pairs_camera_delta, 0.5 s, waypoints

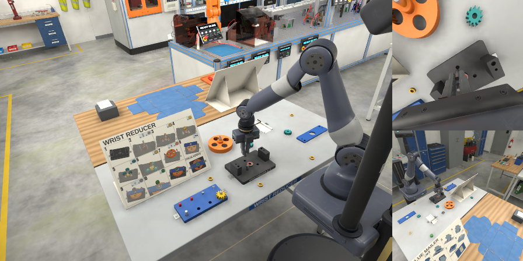R 227 96 1185, 8 82 56, 96 -22 18, 11. Base. Camera 834, -8 -83 -56

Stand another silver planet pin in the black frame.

position x=+2 y=+26 z=+16 rotation rx=-0.3 ry=+0.0 rz=+0.0 grip=-11 | base forward=+0 left=+0 turn_left=+0.0
